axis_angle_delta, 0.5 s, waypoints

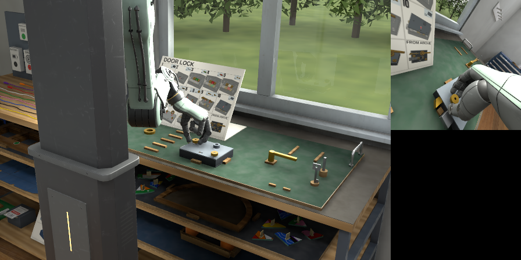R 540 115 67, 0 -1 -100, 40 -92 0, 26, tips 18 32 149, 31 77 150, 8 76 150, -13 51 69. Base. Camera -800 -758 735, 78 51 -37, 55 -83 1

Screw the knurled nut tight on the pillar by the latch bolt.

position: 0.0 0.0 0.0; rotation: 0.00 -0.01 1.00 43.1; gripper: 3.1; thumb: 0.1 -0.1 0.0; index: -0.1 0.3 0.0; middle: 0.0 0.4 0.0; ring: 0.0 -0.3 1.0
base: 0.0 0.0 0.0
